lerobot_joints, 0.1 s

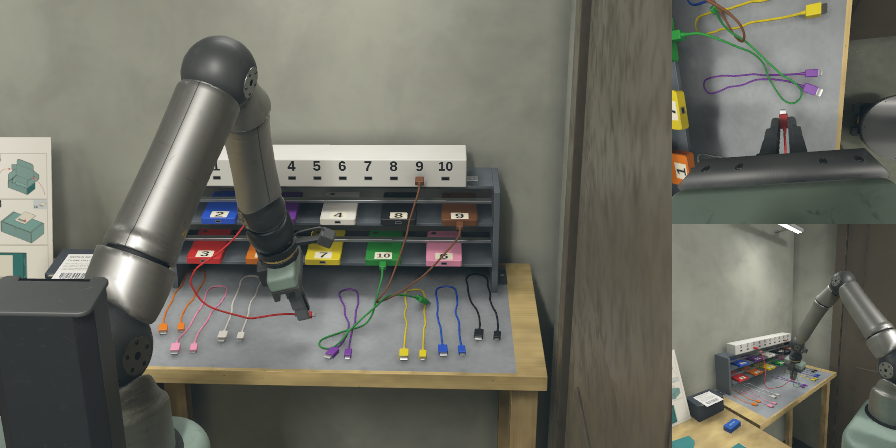R joints 28 39 17 112 -58 22 123, 557 -173 71, 25 -22 -94, -97 -8 -24, 11. Torso joints 586. Camera -1126 -412 978, 91 9 -40, 9 -100 -3
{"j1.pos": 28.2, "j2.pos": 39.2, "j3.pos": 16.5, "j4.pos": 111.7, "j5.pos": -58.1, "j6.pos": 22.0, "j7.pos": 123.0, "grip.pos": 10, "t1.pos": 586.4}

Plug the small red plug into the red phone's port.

{"j1.pos": 30.6, "j2.pos": 36.2, "j3.pos": 24.3, "j4.pos": 110.0, "j5.pos": -52.1, "j6.pos": 28.3, "j7.pos": 112.5, "grip.pos": 0, "t1.pos": 586.3}
